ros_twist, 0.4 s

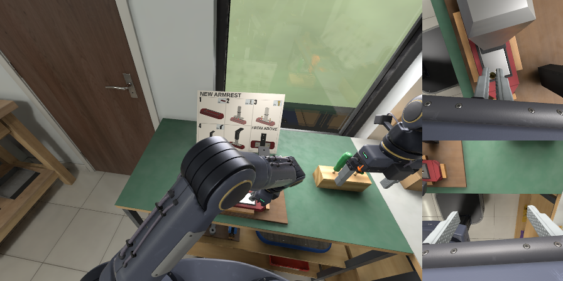R 335 -384 300, 0 0 -100, 0 -100 0, 110. L 390 -134 82, 13 28 -95, 90 -43 0, 10. Base. Camera 53 3 719, 70 5 -71, 6 -100 0

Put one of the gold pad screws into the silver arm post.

right_twist: {linear: {x: -0.001, y: 0.000, z: 0.000}, angular: {x: 0.00, y: 0.00, z: 0.00}}
right_gripper: {position: 0.110}
left_twist: {linear: {x: 0.021, y: -0.002, z: -0.016}, angular: {x: 0.00, y: 0.01, z: 0.02}}
left_gripper: {position: 0.000}
cmd_vel: {linear: {x: 0.000, y: 0.000}, angular: {z: 0.000}}
